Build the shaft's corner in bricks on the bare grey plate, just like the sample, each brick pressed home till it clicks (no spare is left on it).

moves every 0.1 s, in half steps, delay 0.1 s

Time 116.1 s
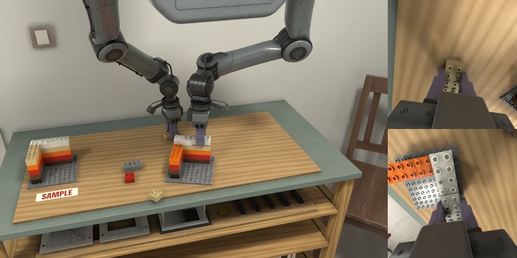C530 R506672522500600500512500599031e581588536 L477692566500600500540500408030e437580517

R503510499
hold
hold
R500506500
R500502500500500500510
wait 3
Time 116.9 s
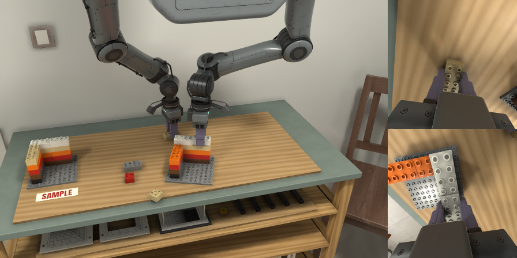C530 R506672522499600500512500599031e581588536 L477692566500600500540500408030e437580517

hold
hold
R500498500
R500492500
R500488500
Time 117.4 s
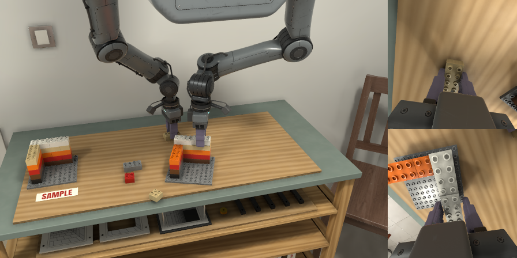C530 R506672522500600500512500599041e581588536 L477692566500600500540500408030e437580517

R500492500
hold
hold
R500500500498500499460
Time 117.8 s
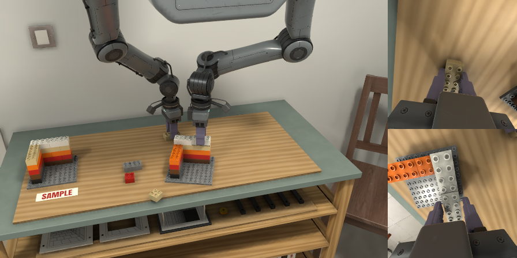C530 R506670522499600500512500599041e581588536 L477692566500600500540500408030e437580517

hold
hold
R500502500
hold
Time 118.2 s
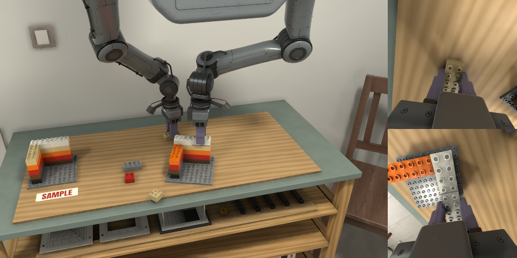C530 R506670522500600500512500599031e581588536 L477692566500600500540500408030e437580517

hold
R500504500
R504514500
R507526500
R509528501
R509522501501500498500
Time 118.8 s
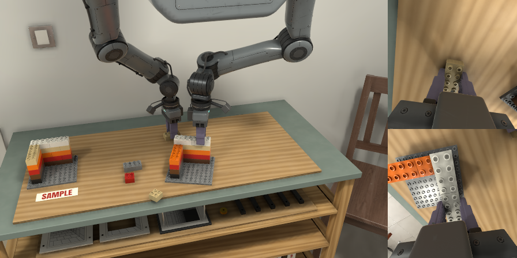C530 R506671522499600499512501599031e581588536 L477692566500600500540500408030e437580517

hold
hold
R504512500501500498516e495500508
R502504501e491500506
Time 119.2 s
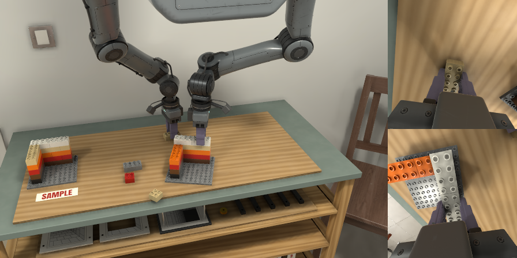C530 R506671522499600500512500599031e581588537 L477692566500600500540500408030e436580517

R500502500
L500498500
R500500500 L500488500
R499496502 L501472498
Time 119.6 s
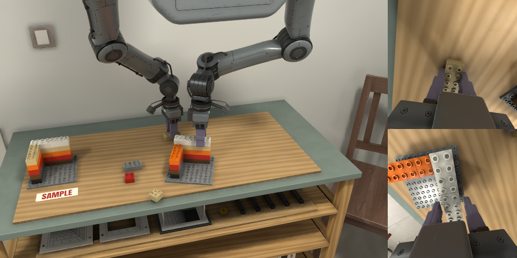C530 R506672522499600500512500599047e581588537 L477691566500600500540500408030e436580517

R499484502 L500442496500498500500e460490496
R504470500 L500416488500494500500
R518456505 L505404463500480500500
R543454511e524492511 L510406428498462499500
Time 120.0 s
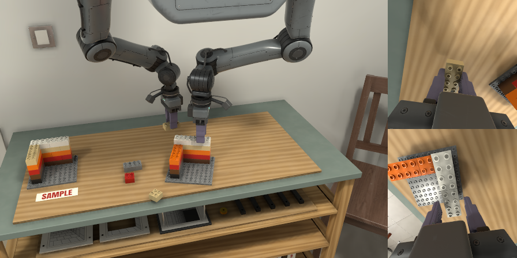C530 R507667522499600500512500599047e581588536 L477676564500600501544500410030e428579515

R581472521e563462547 L515430394497444501500
R614492532e605442550 L518458374499430502500e484534414
R626500533e624436524 L524482361500424500500e474518429
R612500526e616442496 L522496357498424499500e464500456
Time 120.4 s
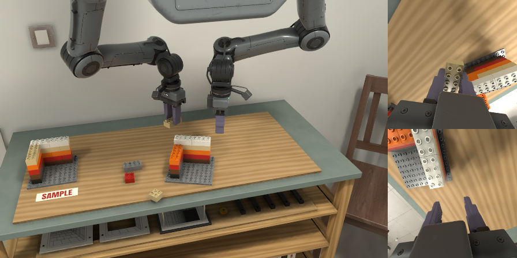C530 R530661528500600500512500599047e603578543 L482663536500600501583501444030e419586496

R574500518e579458488 L515500372498430499500e468496468
R537502512e539476494 L515502391498440499500e483504456
R513502506e514490497 L509502425497460501500e496508457
L505502463497480501500
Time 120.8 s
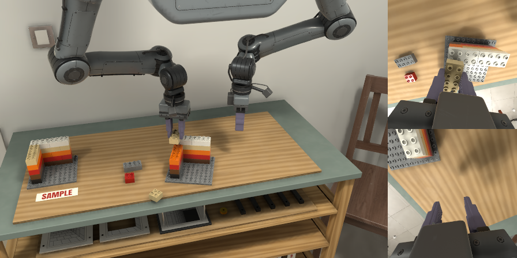C530 R540661531500600500512500599047e614572542 L484663514500600500598500482030e414586489

L502502489500492500500
hold
hold
hold
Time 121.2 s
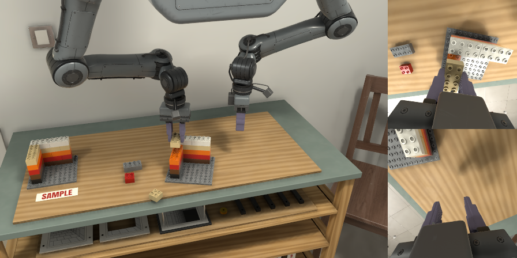C530 R541661531500600500512500599047e614571542 L485663511500600500599500488030e414586486

hold
L500500500
hold
L499502502
L500512504
L498526506
L501530506
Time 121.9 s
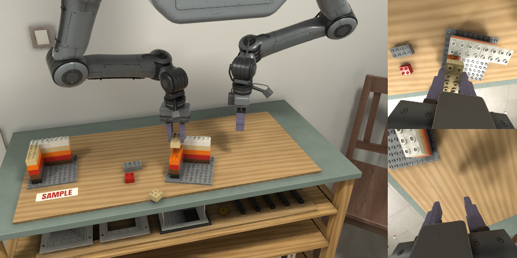C530 R541661531500600500512500599047e614571542 L485664511500600500599500488030e414586486

L501526506
L501518506
L496510502
L498504499
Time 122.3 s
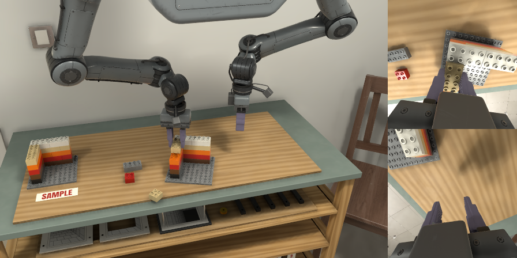C530 R541661531500600500512500599047e614571542 L485670513500600500599500488030e413586487

L503502499
hold
L498502499
hold
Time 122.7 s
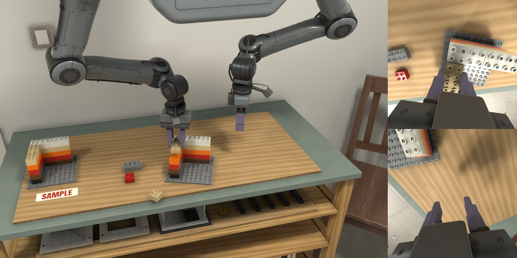C530 R541661531500600500512500599047e614571542 L485670513500600500599500488030e413586487

L503502499
L501510498
L498522496
L495526497
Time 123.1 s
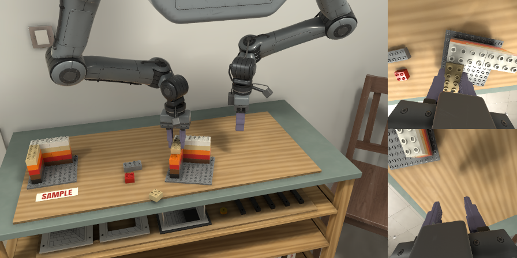C530 R540661531500600500512500599047e614571542 L485670513500600500599500488030e413586487

hold
L495520497
hold
hold
L499510497499500502510
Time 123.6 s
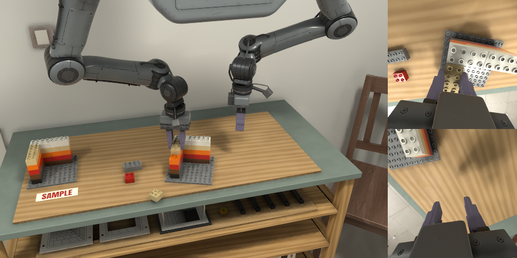C530 R541662531500600500512500599047e614571541 L485671513501600501599499488031e412585487

L501502498499500502516
hold
hold
hold
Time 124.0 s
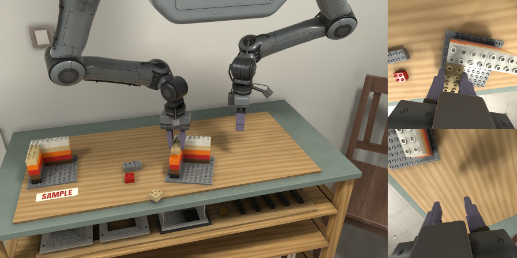C530 R541661531500600500512500599047e614571542 L485672513500600500599500488043e413586486

hold
L500498500
L500496500
L500486500
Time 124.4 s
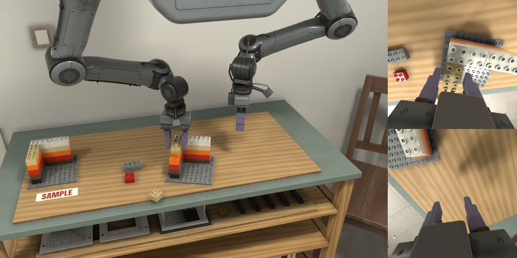C530 R541661531500600500512500599047e614571542 L485671513500600500599500488046e413586486

L500472500e503502499
L499468497e503502499
L496472488500504500500
L484484459500514500500
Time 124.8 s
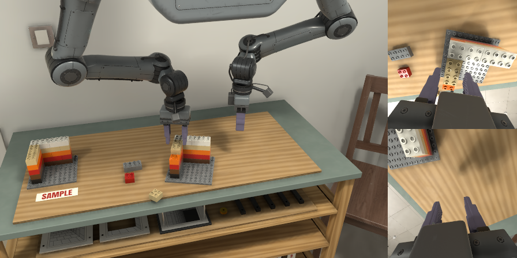C530 R541661531500600500512500599047e614571542 L485665512500600500599500488046e413586486

L468500430500524500500
L460522406500534500500
L457542392500540500500e426450498
L457558392500538500500e443454523
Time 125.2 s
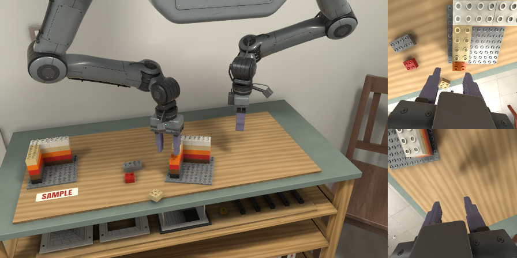C530 R541661531500600500512500599047e614571542 L478668495500600500594500467046e403581481

L456572401500536500500e472470532
L464566423500528500500e496488528
L478544456501516498500
L490524482501508498500
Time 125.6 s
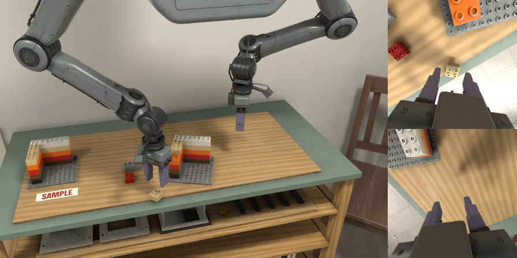C530 R541661531500600500512500599047e614571542 L469681476499600500584501446046e396575486

L497508493
hold
hold
hold
L502514501
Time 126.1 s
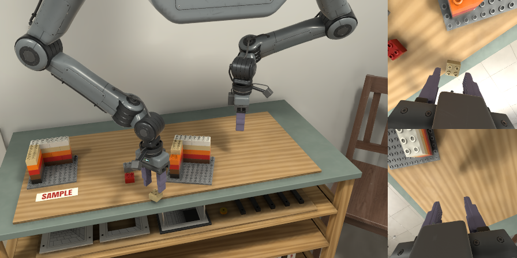C530 R541661531500600500512500599047e614571542 L469683474500600501583500444046e397575487

L503526499
L503530499
L500528500
L500524500
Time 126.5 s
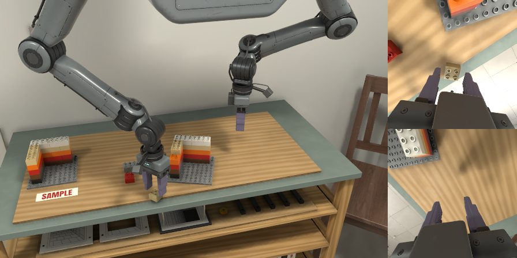C530 R541661531500600500512500599047e614571542 L469688474500600501583500444046e399577487

L500518500500500500460
L500508500500500500460
L500502500500500500460
hold
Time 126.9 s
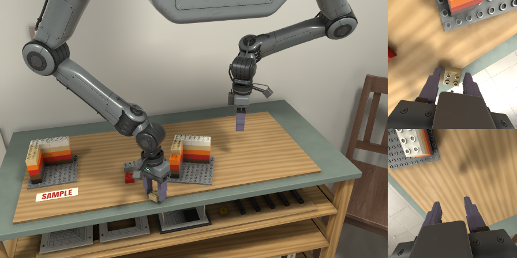C530 R541661531500600500512500599047e614571542 L469692474500600500583500444046e401578487

hold
L500500500500500500462
hold
hold
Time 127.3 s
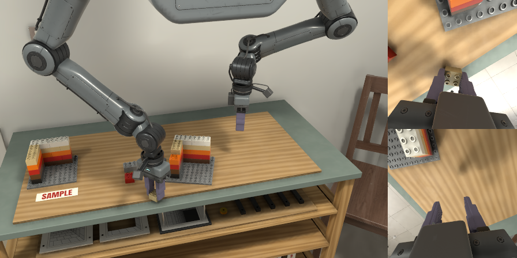C530 R541661531500600500512500599047e614571542 L469692474500600500583500444030e401578487

L500498500
L500490500
L501476503e490492505
L503448507500496500500e477482502
L506424513499492502500e469476490
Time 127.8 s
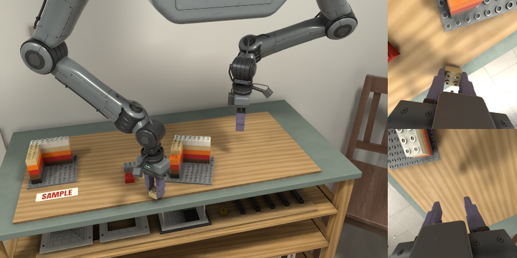C530 R541662531500600500512500599047e614571542 L469688474500600501583500444030e400577487

L519414533499480502500e475486472
L535416557498470499500e492504457
L542430572500462500500e521526463
L543448582502458501500e551546471
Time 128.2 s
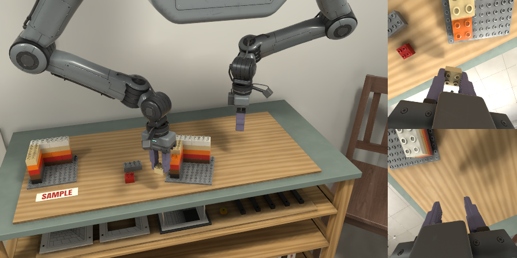C530 R541661531500600500512500599047e614571542 L476668486501600500593499463030e397576480

L541466578500460500500
L529484559499466502500
L520496536499478502500
L510500518e524514492
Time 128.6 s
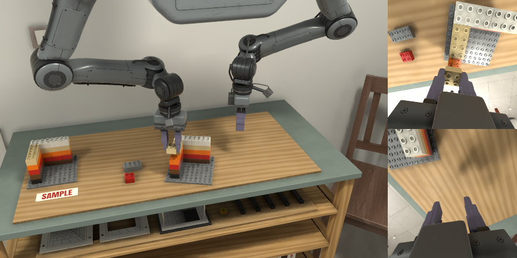C530 R541661531500600500512500599047e614571542 L482663498500600500599500486030e407584476

L503502507502498501500
hold
L500500500500500500500
hold
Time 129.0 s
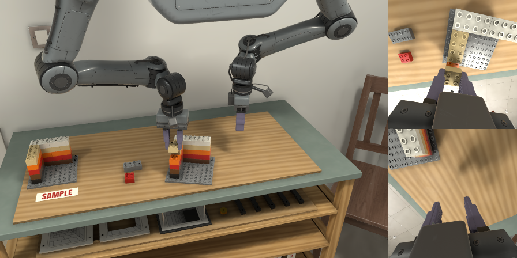C530 R541661531500600500512500599047e614571542 L483663500500600500599500488030e410586475

hold
L502516501
L502532501
L501532506
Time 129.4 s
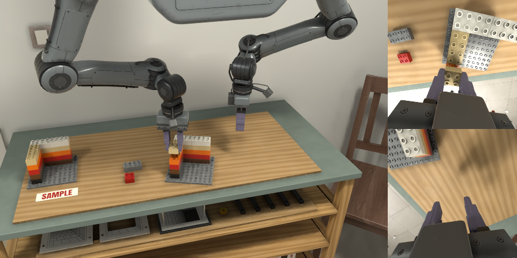C530 R541661531500600500512500599047e614571542 L483667500500600500599500488030e409586477

L500522507
L500512504
L497506501
L499502497
